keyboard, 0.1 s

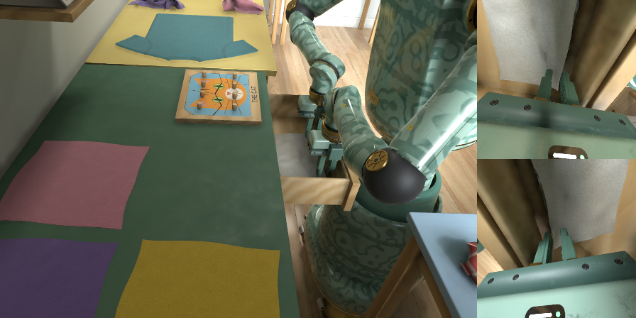R 255 631 872, -1 100 0, -100 -1 -2, 16. L 260 629 700, 0 100 -1, 100 0 3, 16. Base. Camera 1307, 3 65 76, 100 -5 0

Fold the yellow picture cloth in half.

R> r9 s1 L> a2 r9
